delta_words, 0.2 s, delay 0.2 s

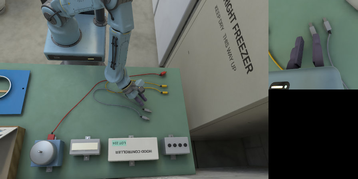R 135 797 275, 68 51 -52, -52 -16 -84, 20. Camera 1653, 11 91 39, 99 -12 0

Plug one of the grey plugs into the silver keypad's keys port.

R right 10 down 20 near 18 tipaway 2 tipright 1
